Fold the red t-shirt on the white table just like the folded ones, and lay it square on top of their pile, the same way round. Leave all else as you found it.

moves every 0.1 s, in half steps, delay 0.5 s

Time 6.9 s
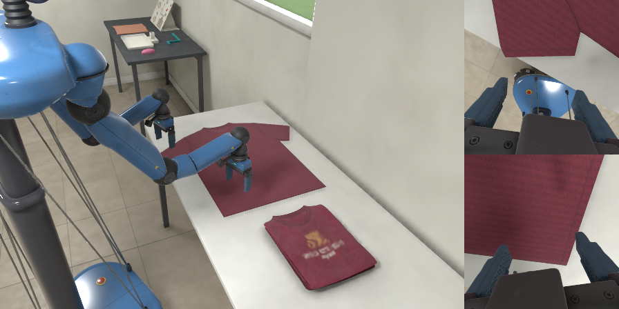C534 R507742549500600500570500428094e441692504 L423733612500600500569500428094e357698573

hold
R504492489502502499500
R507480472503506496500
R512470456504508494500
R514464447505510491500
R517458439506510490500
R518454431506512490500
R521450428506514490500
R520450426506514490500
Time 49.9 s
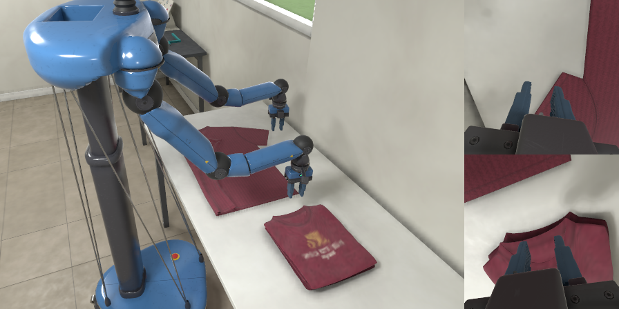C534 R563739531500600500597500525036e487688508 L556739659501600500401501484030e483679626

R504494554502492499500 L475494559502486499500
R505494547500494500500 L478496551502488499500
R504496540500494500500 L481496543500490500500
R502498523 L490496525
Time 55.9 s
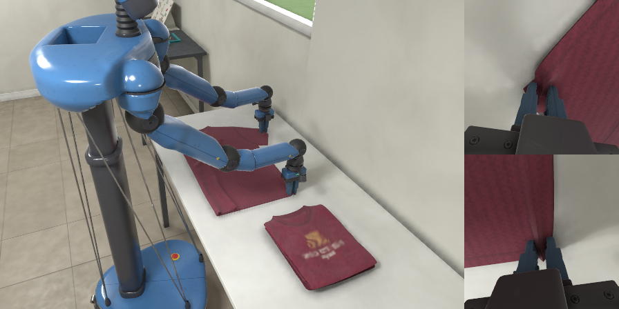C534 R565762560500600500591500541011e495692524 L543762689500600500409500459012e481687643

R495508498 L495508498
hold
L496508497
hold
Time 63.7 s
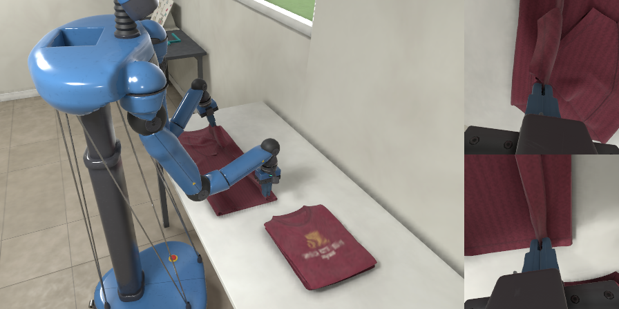C534 R536754547500600500591500541004e469714509 L476735659526596512413529460003e421722598

R504500489500506500500 L528500502499506498500 B498491516
R503500488500506500500 L530500501500506500500 B498491517
R503500488498508501500 L530498501500506500500 B497491517
R503500488498508501500 L532498502500508500500 B497490518
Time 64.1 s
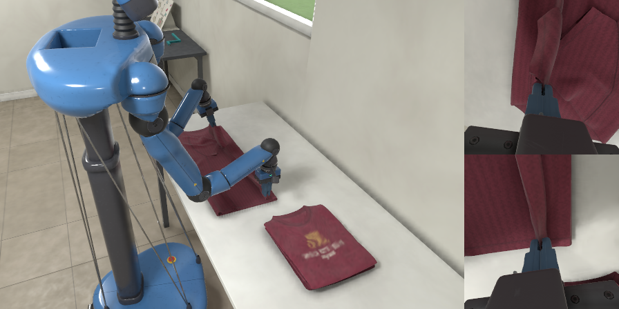C534 R536754548500600500591500541004e470714507 L476735660526596512413529461003e421722598

R503498488500508500500 L532498502500508500500 B497490519
R505498487500508500500 L534500501500508500500 B498490519
R505500487500508500500 L537500502500508500500 B498489520
R505500487500508500500 L538500504500508500500 B497489521
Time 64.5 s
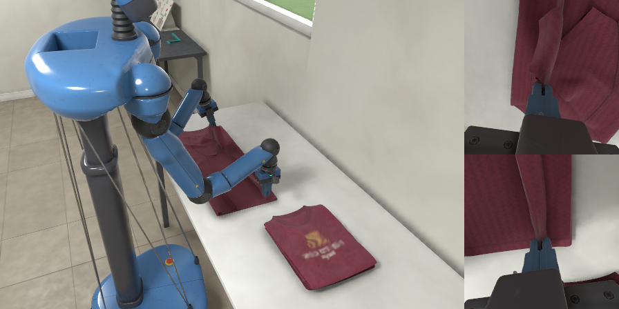C534 R536754548500600500591500541004e471715505 L476736660526596512413529460003e420722598

R506500484500508500500 L538498501502508499500 B497489521
R504498485500508500500 L538498501501508497500 B497489522
R504498485500508500500 L538500501499508498500 B497488523
R506500484500508500500 L539498503500510500500 B497488523
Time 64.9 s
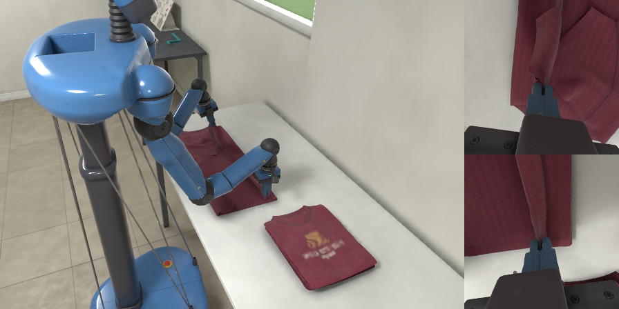C534 R536754548500600500591500541004e472715504 L476736659526596512413529461003e420721598

R506500484500510500500 L541498502500510500500 B497487523
R506500484500510500500 L542498504500510500500 B496487523
R505500482500510500500 L543500502500510500500 B496487523
R503500483500510500500 L541498502500508500500 B497488524
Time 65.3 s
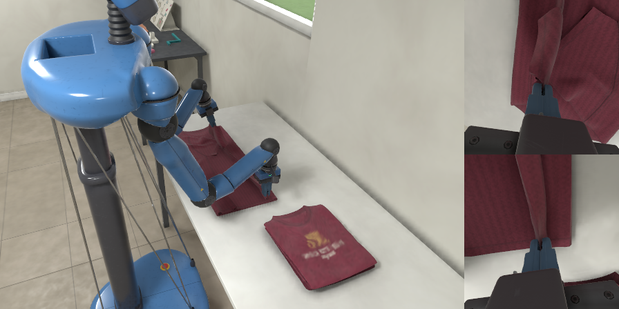C534 R536754548500600500591500541004e474715501 L476736660527596512413529460003e420720597

R504500485500510500500 L541500502500508500500 B497487525
R506500484498510501500 L544500503500510500500 B497487524
R507500483498510501500 L546500502500510500500 B497487524
R507500483500510500500 L546498502501510497500 B497487525
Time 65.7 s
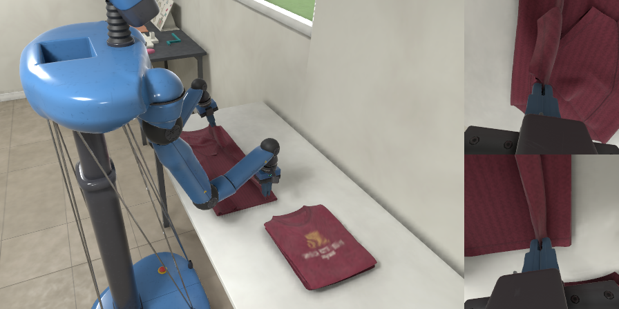C534 R536754548500600500591500541004e476716499 L476736660526596512413529461003e420719596

R505498482500508500500 L544498503501510497500 B496486525
R505498482500508500500 L543498502500510500500 B496487525
R505500482500510500500 L543498502500510500500 B497487525
R506500484500510500500 L544498503500510500500 B497487525
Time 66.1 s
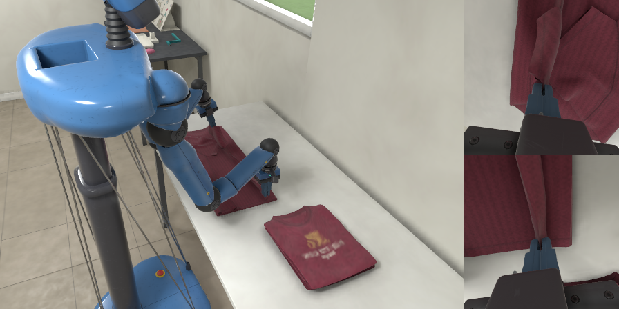C534 R536754548500600500591500541004e478716497 L476736660526596512413529460003e420717595

R506500484500510500500 L546500504500510500500 B496487525
R505500482500510500500 L544500503500510500500 B496487525
R505498482500510500500 L541498502500510500500 B497486524
R506498484500510500500 L541498502500510500500 B497487524
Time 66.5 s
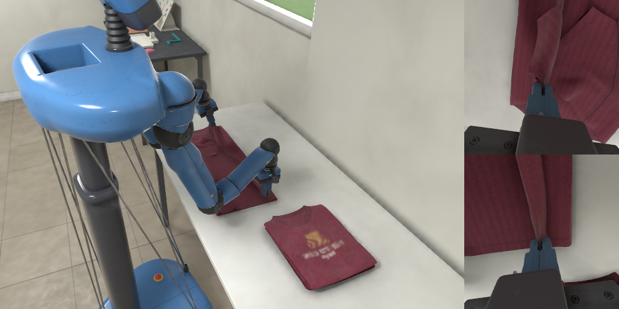C534 R536754548500600500591500542004e480717494 L476736660526596512413529460003e420714593

R506500484500510500500 L546498502502510499500 B497487524
R506500484498510501500 L544500503501510497500 B497487524
R505500482498510501500 L541500502499508498500 B497488524
R504500485500508500500 L539498503500508500500 B497488523
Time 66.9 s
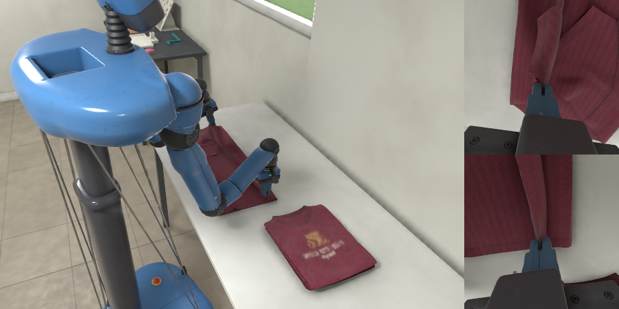C534 R536754548500600500591500542004e483717492 L476736660526596512413529460003e420712592

R504500485500508500500 L538498504500510500500 B497488522
R506498484500508500500 L538500501500510500500 B497488523
R506500484500508500500 L540498501500508500500 B497488522
R505500487500510500500 L538498501500508500500 B497488521
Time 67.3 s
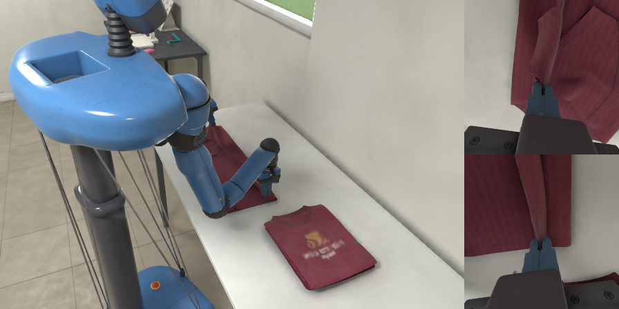C534 R536754548500600500591500541004e485718490 L476736660527596512413529460003e420709590

R505500487500510500500 L538498504502508499500 B497489521
R505500487500508500500 L535500503502508499500 B497490520
R503498488500506500500 L532500502500508500500 B497490519
R503498488500506500500 L532500502500506500500 B497490519
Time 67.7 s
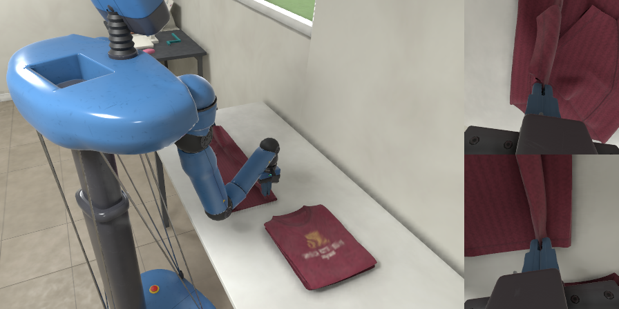C534 R536754548500600500591500542004e488718489 L475736660526596512413529460003e421705588

R503500488500508500500 L532498502500506500500 B497490519
R505500487500508500500 L531498500500508500500 B498491517
R505500487500506500500 L530498503500508500500 B498491516
R504500489500506500500 L529500504500506500500 B498491516
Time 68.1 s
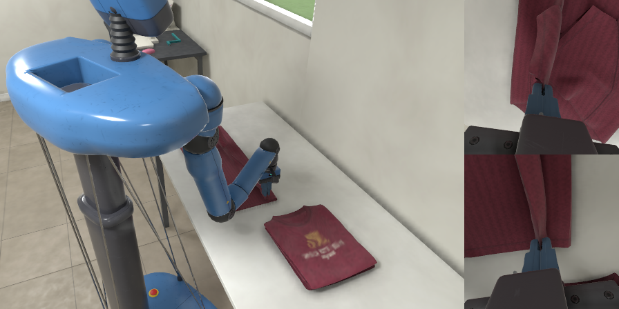C534 R536754548500600500591500541004e490719487 L476736660527596512413529460003e422702586

R502500490498506501500 L526500503500506500500 B498492516
R502498490498506501500 L525498501500506500500 B498493514
R503498492500506500500 L522498500500504500500 B498493513
R503500492 L521498501502504499500 B498493513
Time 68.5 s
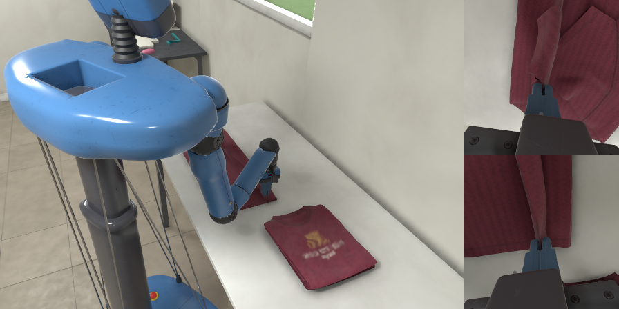C534 R536754548500600500591500542004e492719485 L475735660526596512413529460003e422699585

R503500492500504500500 L521498501502504499500 B498494512
R503500492500506500500 L521500501500504500500 B498494511
R501498493 L518500500500504500500 B499494510
R501498493500504500500 L514498502500504500500 B499495509
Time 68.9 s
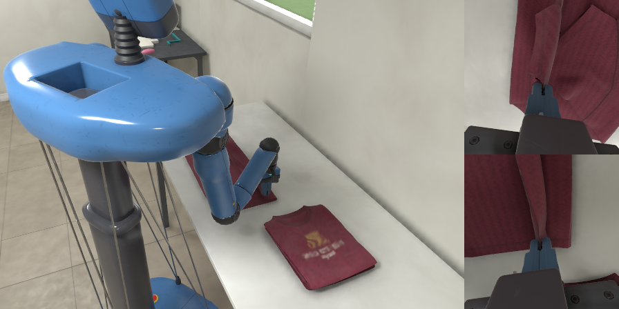C534 R536754548500600500591500542004e494719485 L475736660526596512413529460003e423696584

R502500495 L514498502500504500500 B499496508
R502500495500502500500 L512500501 B499497507
R500500496500502500500 L509500500500502500500 B499497506
R500500496 L507498501 B499497505
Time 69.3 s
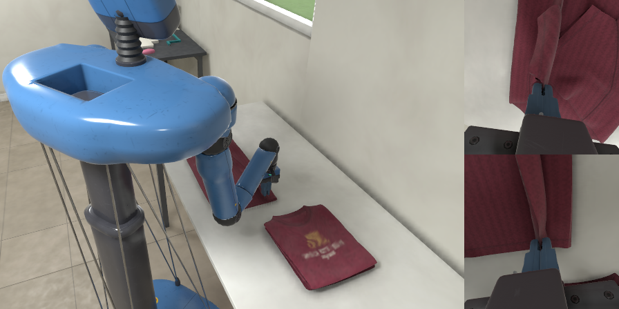C534 R535754548500600500591500542004e495720484 L475736660526596513413529460003e423694583

R501500497500502500500 L507498501500502500500 B499498504
R501500497 L506500499 B500498503
L504500500
B500499501
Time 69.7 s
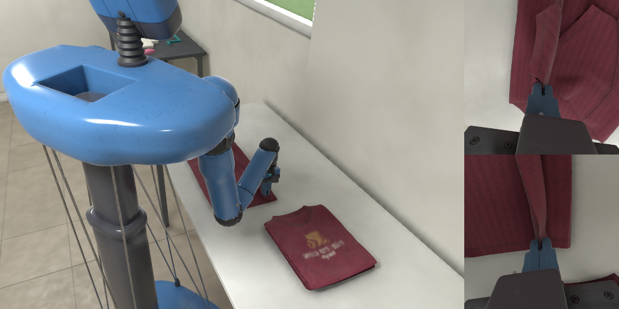C534 R536754549500600500591500542004e496720483 L475736660526596512413529460003e424692582

hold
hold
hold
hold
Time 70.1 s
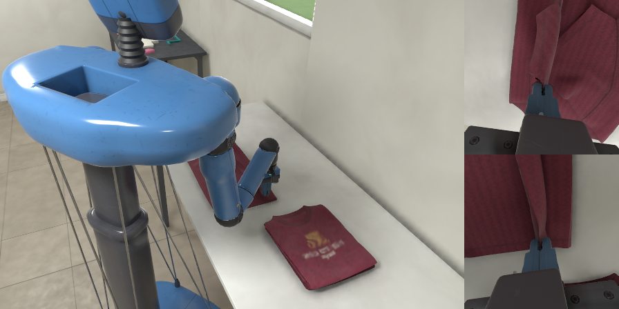C534 R536754548500600500591500542004e497720483 L475736660526596512413529460003e424691582

hold
R499502498 L494508496497500504500
R498502496 L488516493497500508500
R496504497 L482520491496502511500
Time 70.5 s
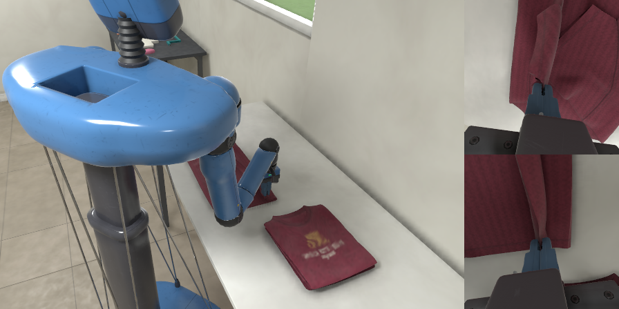C534 R536754549500600500591500542004e497720483 L475736660526596512413529460003e424691582

R496504497 L479524488494502512500
R496504495 L476528487494500512500
R496504495 L473532486494500512500
R496506495500502500500 L472534484494502514500
R496506495 L471532485494500514500
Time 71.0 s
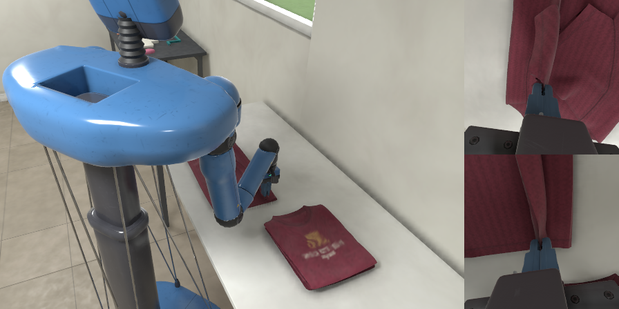C534 R535755548500600500591500542004e497720482 L474737659523597511412526459003e424691582

R496504497 L471532485494500514500
R496504497 L472532487494500514500
R496504497 L474530488494500512500
R496504497 L479524488495500509500
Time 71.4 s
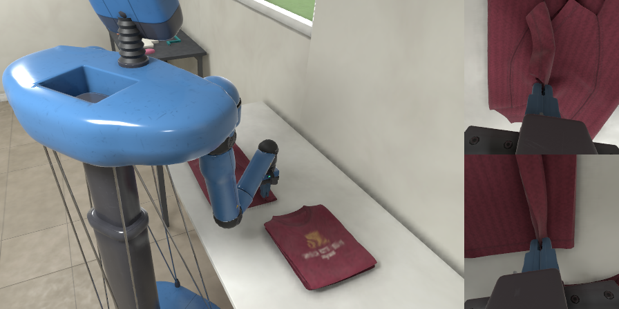C534 R535756547500600500591500542004e496720481 L469744657515599507410517459003e424691581

L486514494498500505500
hold
hold
hold
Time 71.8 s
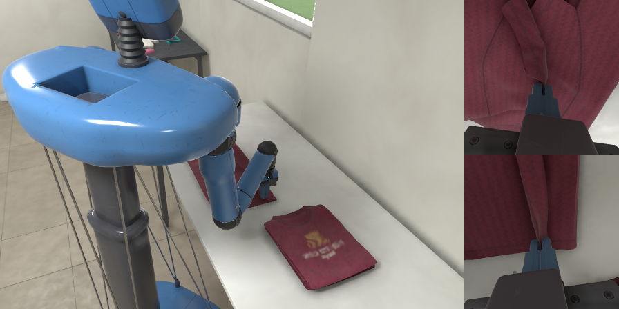C534 R534757547500600500591500541004e495721480 L462751654505600502409505459003e424692581

hold
hold
hold
R499498498500500500510 L499498498500500500511
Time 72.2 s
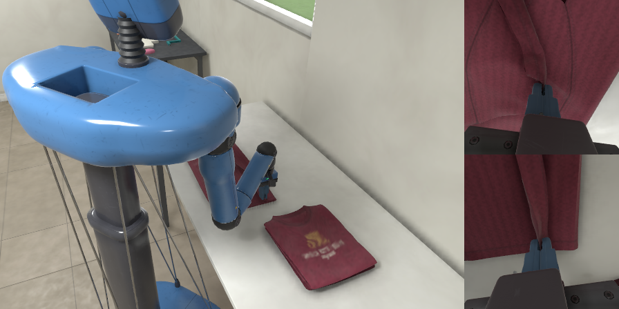C534 R533757547500600500591500541004e495721480 L459755652501600500409501459003e423692581

hold
L499500498
R497500499
hold
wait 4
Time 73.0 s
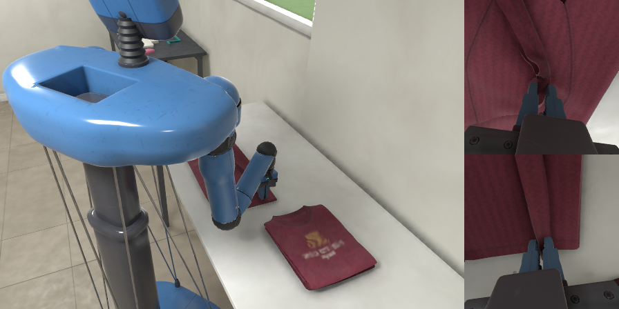C534 R533757546500600500591500541014e495721480 L459754652501600500409501459014e423693580

hold
hold
hold
hold
